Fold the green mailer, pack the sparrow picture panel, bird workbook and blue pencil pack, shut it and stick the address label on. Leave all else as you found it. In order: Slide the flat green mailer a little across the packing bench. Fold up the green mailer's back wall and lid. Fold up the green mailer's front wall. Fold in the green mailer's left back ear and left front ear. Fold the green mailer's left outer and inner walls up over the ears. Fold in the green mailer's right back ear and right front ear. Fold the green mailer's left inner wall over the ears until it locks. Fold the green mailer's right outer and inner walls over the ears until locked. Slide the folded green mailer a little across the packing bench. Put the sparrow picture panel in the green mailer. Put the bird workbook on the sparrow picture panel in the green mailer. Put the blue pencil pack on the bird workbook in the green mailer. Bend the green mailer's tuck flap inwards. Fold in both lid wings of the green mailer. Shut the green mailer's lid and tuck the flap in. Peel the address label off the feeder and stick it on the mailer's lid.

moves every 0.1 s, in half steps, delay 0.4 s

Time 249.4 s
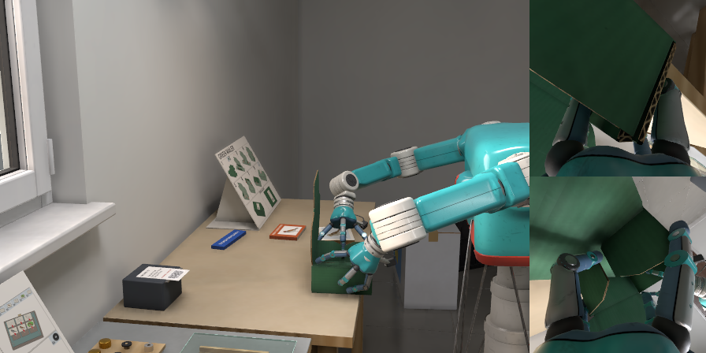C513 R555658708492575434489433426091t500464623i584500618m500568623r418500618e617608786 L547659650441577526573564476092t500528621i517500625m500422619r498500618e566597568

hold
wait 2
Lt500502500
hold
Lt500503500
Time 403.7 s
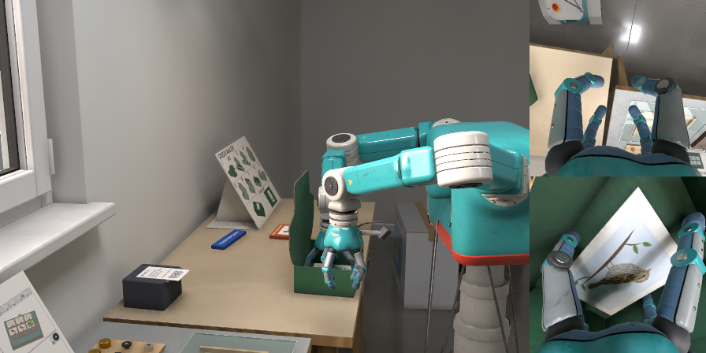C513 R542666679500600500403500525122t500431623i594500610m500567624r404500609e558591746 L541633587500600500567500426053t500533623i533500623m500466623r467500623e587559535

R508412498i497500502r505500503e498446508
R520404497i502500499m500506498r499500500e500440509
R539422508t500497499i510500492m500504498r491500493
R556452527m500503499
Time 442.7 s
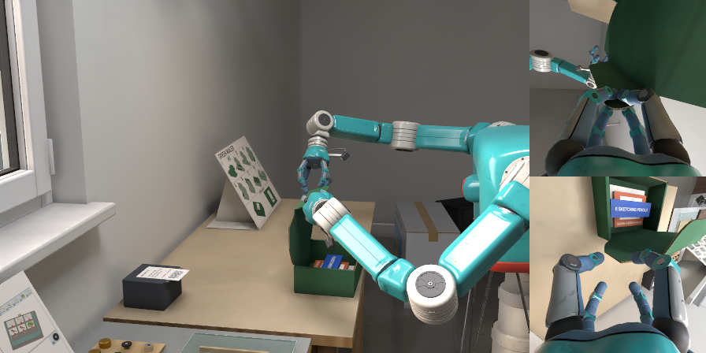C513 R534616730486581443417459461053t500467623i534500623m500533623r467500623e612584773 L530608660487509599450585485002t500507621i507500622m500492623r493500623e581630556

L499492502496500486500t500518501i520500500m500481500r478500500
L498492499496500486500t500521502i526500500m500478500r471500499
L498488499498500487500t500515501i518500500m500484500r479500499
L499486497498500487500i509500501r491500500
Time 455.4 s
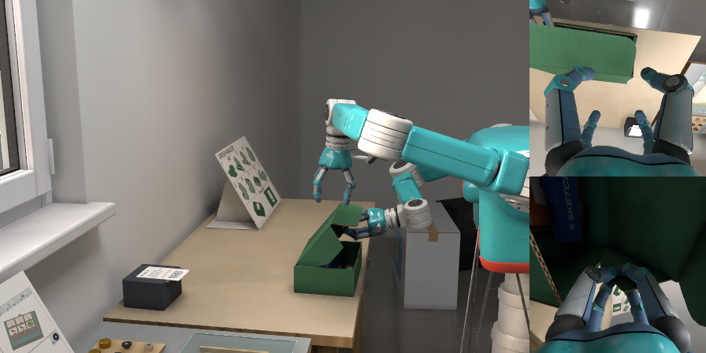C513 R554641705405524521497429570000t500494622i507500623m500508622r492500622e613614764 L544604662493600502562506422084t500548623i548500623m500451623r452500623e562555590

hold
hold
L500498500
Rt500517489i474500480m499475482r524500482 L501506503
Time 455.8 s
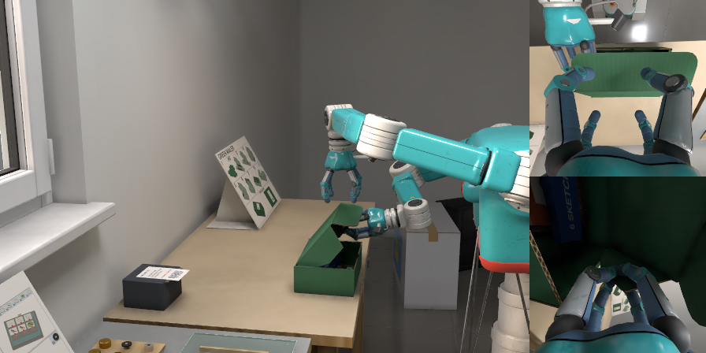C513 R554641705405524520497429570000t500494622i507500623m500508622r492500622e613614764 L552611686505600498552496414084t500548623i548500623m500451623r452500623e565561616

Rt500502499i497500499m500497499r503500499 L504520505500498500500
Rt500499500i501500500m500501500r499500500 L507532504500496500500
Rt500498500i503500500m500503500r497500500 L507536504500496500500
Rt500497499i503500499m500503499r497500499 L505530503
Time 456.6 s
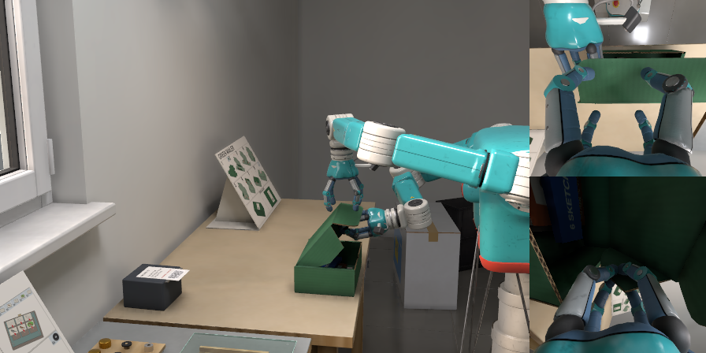C513 R554641705405524520497429570005t500492623i509500624m500510623r490500622e613614764 L554618689505600499553497415084t500548623i548500623m500451623r452500623e565565618

R524492495t500499501i502500501
R539492492i499500501m500500501 Li501500500
R551494492t500501500e517532498
R549496495493496496500e528534511
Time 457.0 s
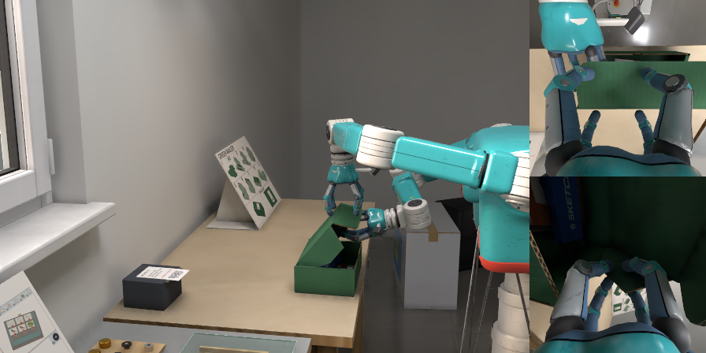C513 R554641705405524521497429570026t500480623i519500623m500519622r480500622e613614764 L554620689505600499553496415084t500548623i548500623m500451623r452500623e565566618

R537498503477490484500e535510536
R527500509464484478500e543486559
R521504512458480474500e552472571
R518508513457478471500e557464574
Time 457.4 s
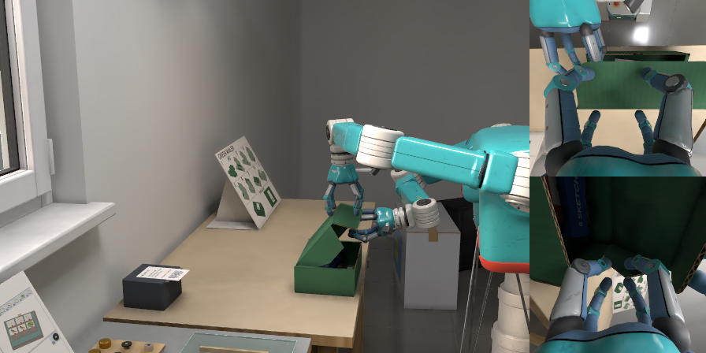C513 R562640703405524521497429570028t500479623i521500623m500521623r479500623e615618764 L554620689506600499553496415084t500548623i549500623m500451623r452500623e565566618

R515510513455476470500
R511512513455476470500e575468566
R509516512455478470500e572470555
R506518510457478471500
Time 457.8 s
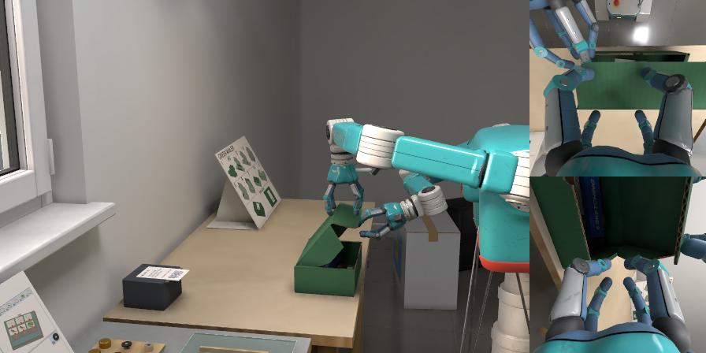C513 R568642704409542502479450584028t500479623i521500623m500521623r479500623e624616775 L554620689505600499553496415084t500548623i549500623m500451623r452500623e565566618

R502518505460480473500
R497520501470484480500
R489524496484492491500
R488526493
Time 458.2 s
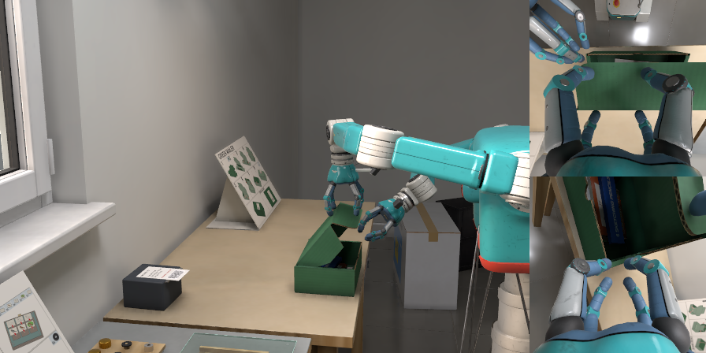C513 R571646707423557471457488590028t500479623i521500623m500521623r479500623e639609789 L554620689505600499553496415084t500548623i549500623m500451623r452500623e565566618

R494524494
R500518500 Li499500500
Li499500501
Ri497500499 Li499500500
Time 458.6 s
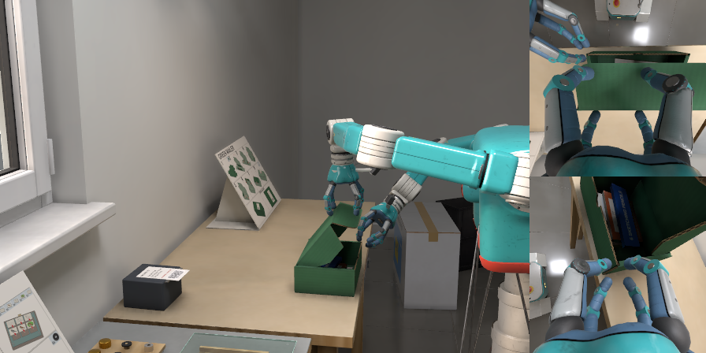C513 R570651707435558450448514584028t500479623i521500623m500521623r479500623e643604792 L554620689505600499553496415084t500548623i549500623m500451623r452500623e565566618

Ri495500499 L500498500
Ri494500499 Li499500500
R500506500i494500498
R498508499i493500498
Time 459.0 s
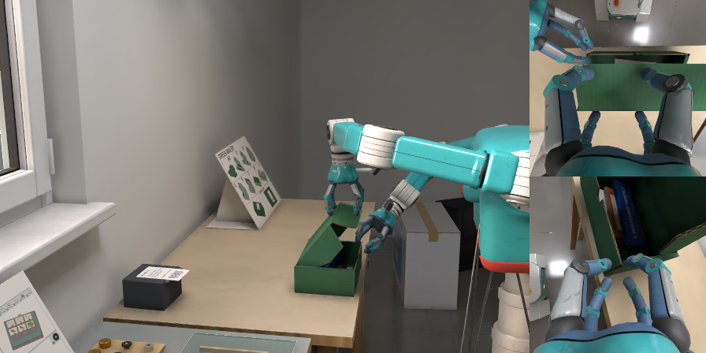C513 R570654706435557450447514584028t500479623i525500624m500521623r479500623e644607791 L554620689505600499553497415084t500548623i549500623m500451623r451500623e565566618

Ri492500498
Ri491500498
R500508500
Ri490500498
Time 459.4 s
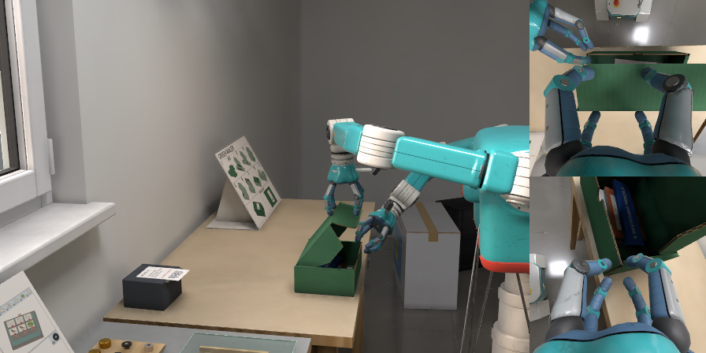C513 R570654706435557450447514584028t500479623i525500624m500521623r479500623e644607791 L554620689505600499553497415084t500548623i549500623m500451623r451500623e565566618

Ri489500498
Ri488500497 L500500500
Ri488500497 L498506499499498502500
Ri487500497 L498512499501498507500
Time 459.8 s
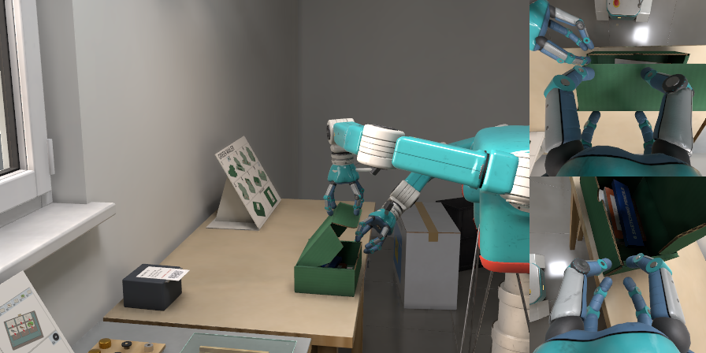C513 R570654706435557449447514584028t500479623i525500623m500521623r479500623e644607791 L554620689505600499553497415084t500548623i549500623m500451623r451500623e565566618

L501518498503500515500
Ri486500496 L501520498505500519500
Ri486500496 L498522499505500519500
Ri485500495 L497522501502500517500
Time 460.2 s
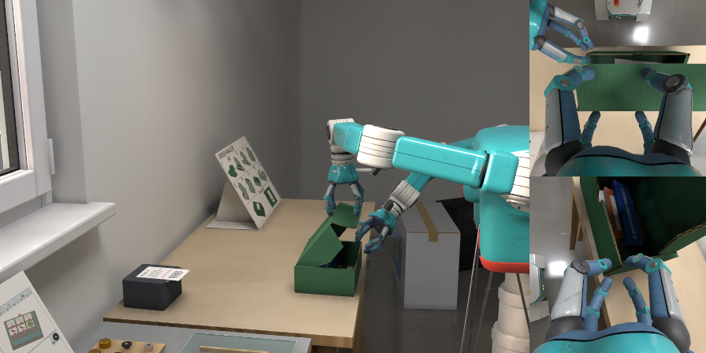C513 R570654706435557449447514584028t500479623i524500624m500521623r479500623e644607791 L554621689505600499554497416084t500548623i549500623m500451623r451500623e565566618

L496522500502500513500e500496500
Ri484500495 L493522501502500508500i498500500
Ri484500494 L490522501500498504500m500501501r501500500
Ri484500494 L490524501498500503500
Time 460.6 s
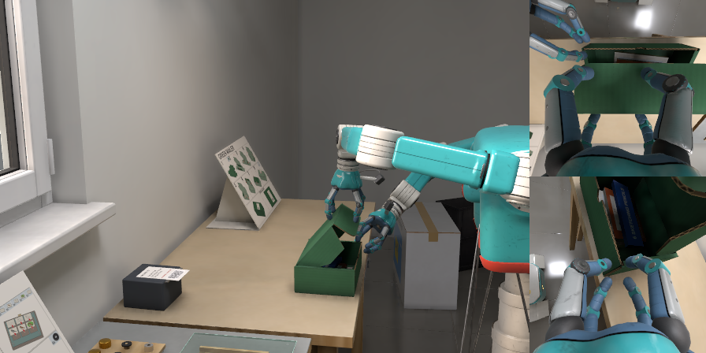C513 R569654706435556449447514584028t500479623i524500624m500521623r479500623e644607791 L554625689492600503554507416084t500548623i550500623m500451623r451500623e564566615

L490522501
Ri483500494 L494522499501500503500
Ri483500493 L498522499502500505500
L501522498501500510500m500500499
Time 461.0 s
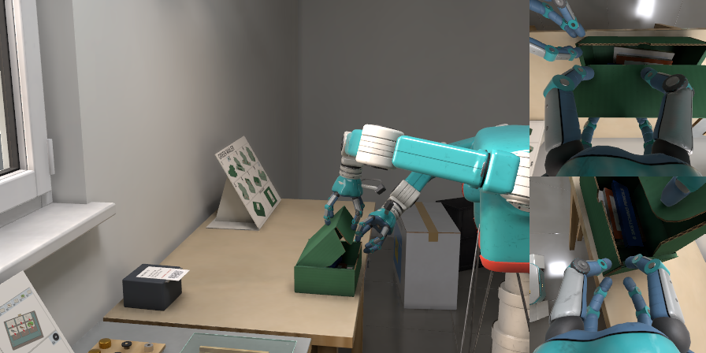C513 R569654706435556449447514584028t500479623i523500624m500521623r479500623e644607791 L553630689485599504553511416084t500549623i549500623m500451623r451500623e564566615

Ri482500493 L504524498501498514500
L505524498504500518500i497500500
Ri482500492 L506524497505500519500m500501500
Ri481500492 L506522497504500521500
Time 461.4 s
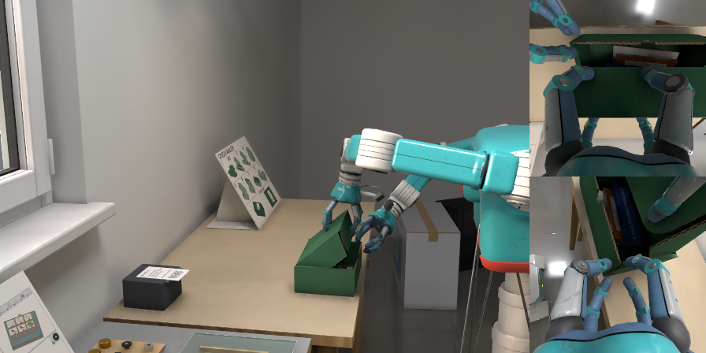C513 R569654706435556449447514584028t500479623i523500624m500521623r479500623e644607791 L552634689482598504553513416085t500549623i549500623m500451624r451500623e564569616

L506522497503500523500
Ri481500492 L505518498504500518500t500499500
hold
Ri480500491 L498504499
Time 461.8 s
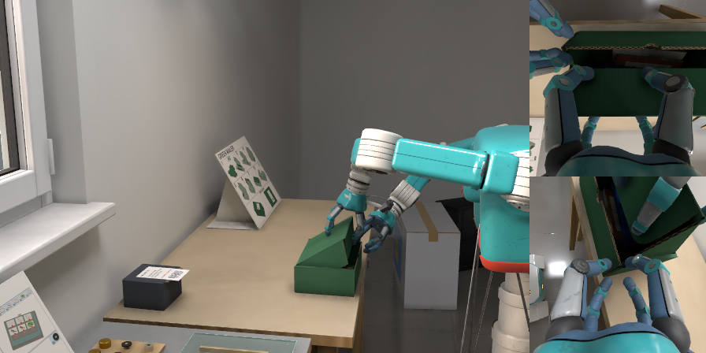C513 R569654706435556449447514584028t500479623i523500624m500521623r479500623e644607791 L553638689470595507551522417085t500549623i549500623m500451623r451500623e563569615

hold
hold
Ri480500491 L506500497498500492500m500502501
L514500496495500484500i497500501
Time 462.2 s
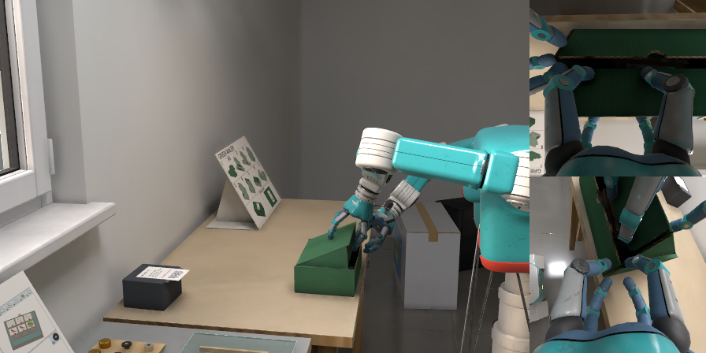C513 R569654706435556449447514584028t500479623i522500624m500521623r479500623e644607791 L554642689459591509548530417085t500549623i549500623m500451623r451500623e564569617

Ri479500491 L516498495494500474500r503500501
L515496497494500467500t500498500i496500500m500503500r503500500
L511496497492500461500t500495500i491500500m500510500r510500500
R503508502 L511498497490500457500t500493500i490500499m500512500r513500500e500518504
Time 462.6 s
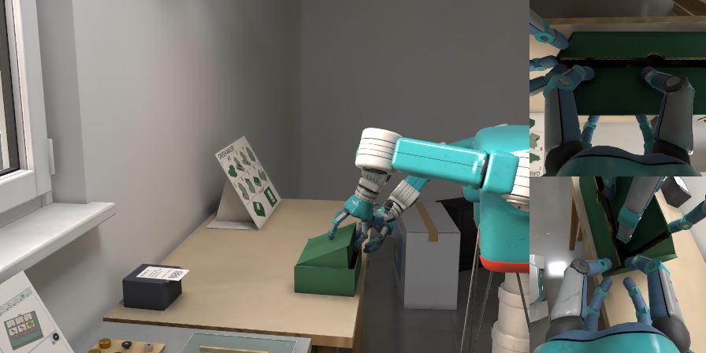C513 R569654706435556449447514584028t500479623i522500623m500521623r479500623e644607791 L555641689462592509549528417087t500549623i549500623m500449623r449500623e564569616

R504492500i479500491 L510502499490500457500t500493500i491500499m500514500r515500500
R506472501502500497500i479500490 L507504499492500461500t500504500i506500500m500503500r502500500
R516462509 L510514499494500469500i509500500m500503500
R525460521i501500500e520454521 L514524499497502477500i510500500
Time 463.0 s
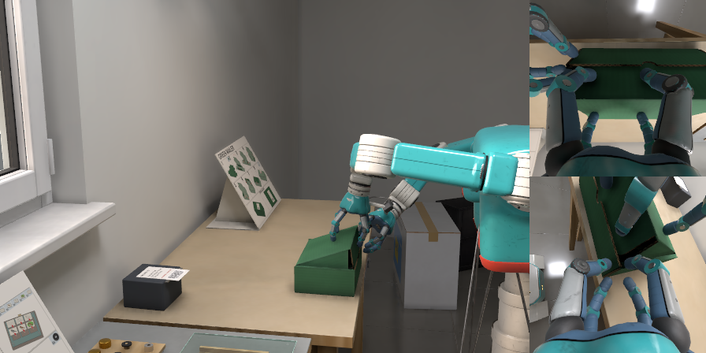C513 R569654706435556449447514584028t500479623i522500623m500521623r479500623e644607791 L557640688485599504553511416085t500546623i544500623m500448623r448500623e563571615

R542466540i514500507 L515532497495502484500i504500500m500504500r503500501
R550474549i517500508 L515540497496502486500m500504501
R534484533i514500506 L516546495r504500502
R509494512 L516550495m500505502r505500503
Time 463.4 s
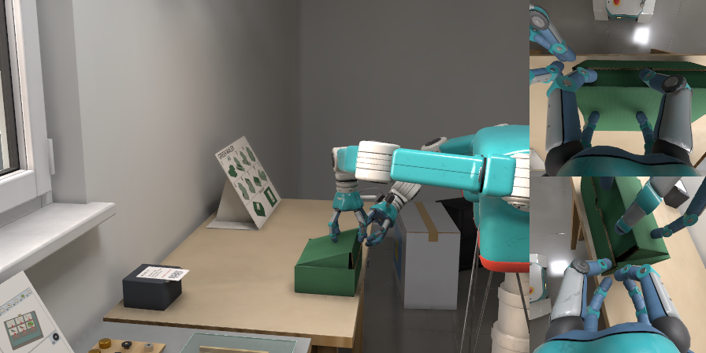C513 R571648708436558450447514584028t500479623i502500615m500521623r479500623e644603793 L557639688507600499555496416085t500548623i546500623m500449622r449500622e563575617

L516554495m500505503
R497500501 L497500501500500500500r506500504
Lm500506504r506500505
hold
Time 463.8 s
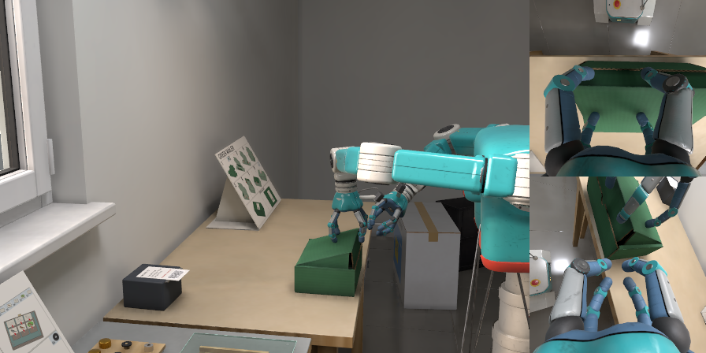C513 R580643715435558450448514584028t500479623i518500623m500521623r479500623e655593798 L557639688507600499555495417086t500549623i549500623m500449621r449500621e564576618

Lm500501500r501500500
Lm500500499
L503502499
L503500499m500499499
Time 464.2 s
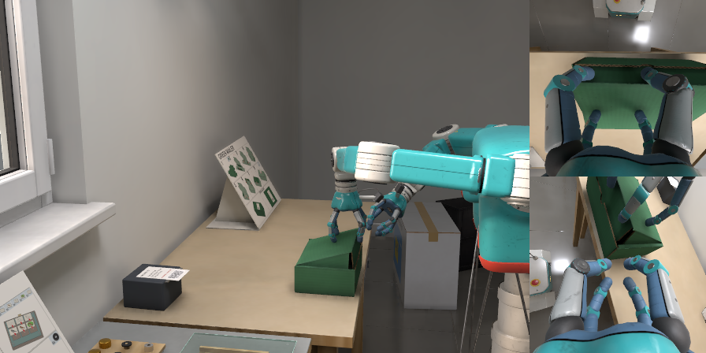C513 R579644715436558450448515584028t500479623i521500623m500521623r479500623e655593798 L556639688504600499556497417083t500549623i549500623m500453624r452500624e563575617

L503500499500500496500r501500500
L505504498498502495500r501500500
L508508498r501500500
L511510497500502496500r501500500
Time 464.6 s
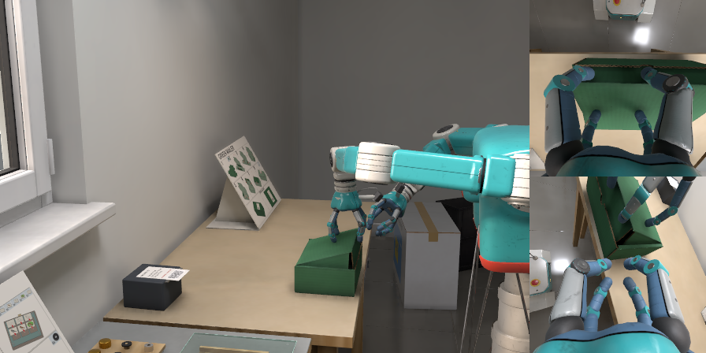C513 R579644715436558450448514584028t500479623i521500623m500521623r479500623e655593798 L556639688506600499555496417083t500549623i549500623m500453624r452500623e564575618

L511514497r500500501
Lr501500501
Lm500500501
hold
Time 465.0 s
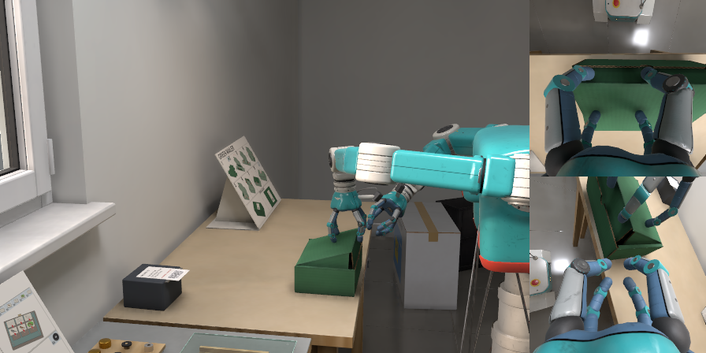C513 R579644715436558450448515584028t500479623i521500623m500521623r479500623e655593798 L557639688507600499554495416084t500549623i549500623m500451623r451500623e564576618

hold
hold
Lm500501500
hold
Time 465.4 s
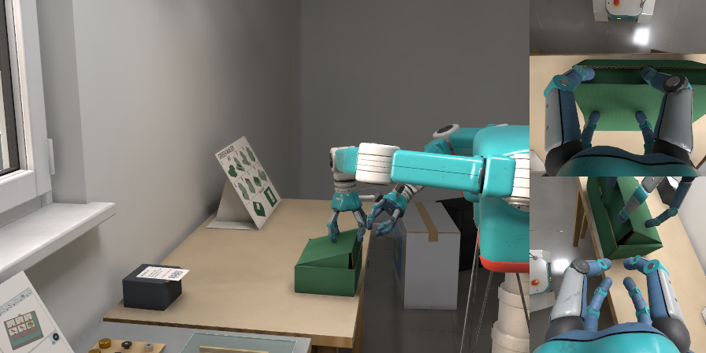C513 R579644715436558450448514584028t500479623i521500623m500521623r479500623e655593798 L557640688507600499554495416085t500549623i549500623m500451623r451500623e564576618

L503502499499500497500m500502500
L505504498498500495500r502500501
L505506498
L504504500
L503502499r502500500
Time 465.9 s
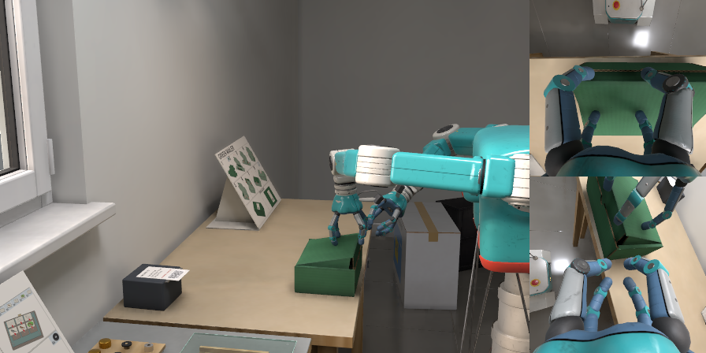C513 R579644715436558450448515584028t500479623i521500623m500521623r479500623e655593798 L557641688508600499554494416085t500549623i549500623m500450623r451500623e564577618

Lm500499500
Lr503500500
hold
Lr503500500
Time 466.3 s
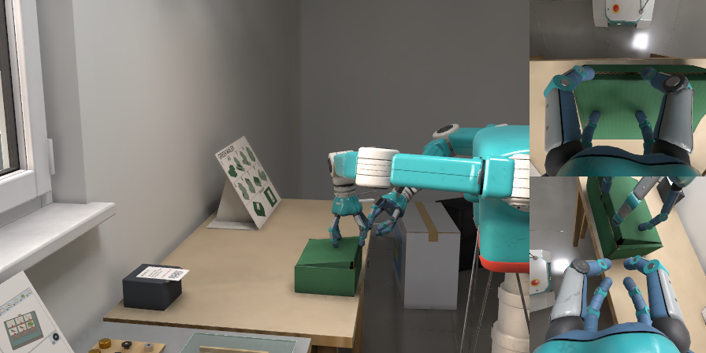C513 R579644715436558450448514584028t500479623i521500623m500521623r479500623e655593798 L558642688510599498554492416084t500549623i549500623m500452623r451500624e564578618

L503500499
L503504499
L504506500
L504506500
L504504500r503500500
L503502499r503500499
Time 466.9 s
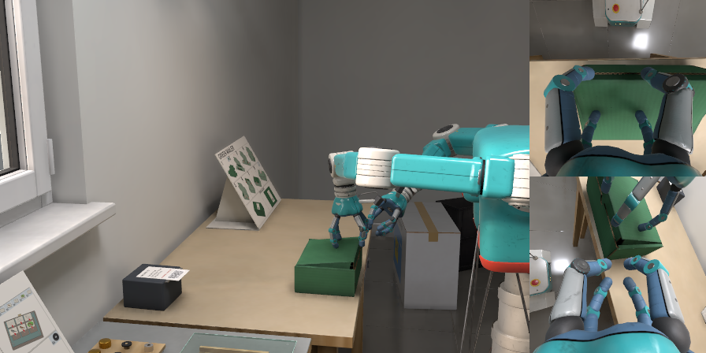C513 R579644715436558450448515584028t500479623i521500623m500521623r479500623e655593798 L558643688510599498554493416084t500549623i549500623m500451623r451500623e564578618

L503500499
hold
Lr499500500
L503502499m500501500r498500501
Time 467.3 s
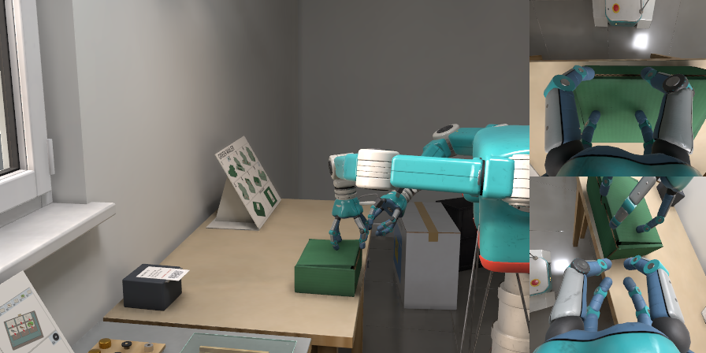C513 R579644715436558450448515584028t500479623i521500623m500521623r479500623e655593798 L558644688510599498554493416084t500549623i549500623m500451623r452500623e564579618

L503504499499500497500r497500501
L503506499
L503506499499500497500
L503506499
L501506498
Lr499500500
